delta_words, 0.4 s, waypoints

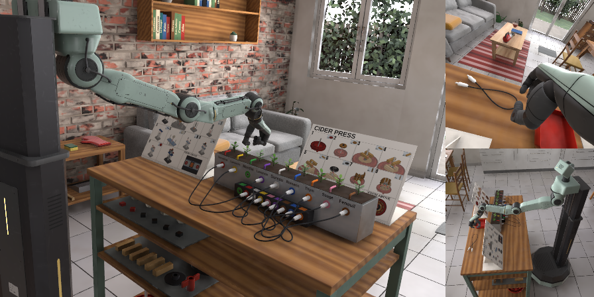R 159 505 1823, -27 95 16, 76 12 64, 12, tips 22 34 128, 23 78 131, 8 52 89, -13 48 80. Base. Camera 1468, 2 28 96, 100 -5 0

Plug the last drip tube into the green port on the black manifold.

R left 1 down 50 tipnear 2 ccw 3 tipright 3 open 1t500500499i500500500m500500500r500500500
